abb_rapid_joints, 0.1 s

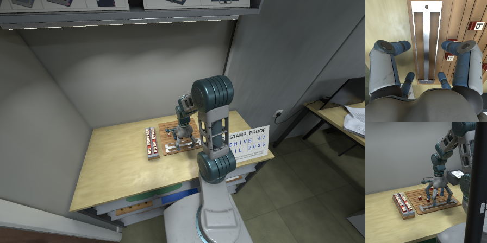R joints 13 -23 14 132 0 35 55, 506 13 59, 0 0 -100, 71 -71 0, 102, tips 0 -61 158, 61 0 158, 0 61 158, -61 0 158. Torso joints 578. Base. Camera 19 143 753, 68 -17 -71, -24 -97 0
MoveAbsJ [13.0,-23.4,13.8,131.8,0.3,34.6,55.3], vmax, fine, tool0;
g_MoveTo 102.5;
Set_thumb [0.0,-60.6,157.5];
Set_index [60.8,0.0,157.6];
Set_middle [0.0,60.9,157.7];
Set_ring [-61.0,0.0,157.5];
Set_torso [578.3];
Set_base [0.0,0.0,0.0];

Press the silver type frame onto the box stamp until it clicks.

MoveAbsJ [13.0,-23.2,15.9,132.1,0.3,32.1,55.2], vmax, fine, tool0;
g_MoveTo 103.0;
Set_thumb [0.0,-60.8,157.5];
Set_index [60.6,0.0,158.0];
Set_middle [0.0,61.3,157.7];
Set_ring [-61.3,0.0,157.6];
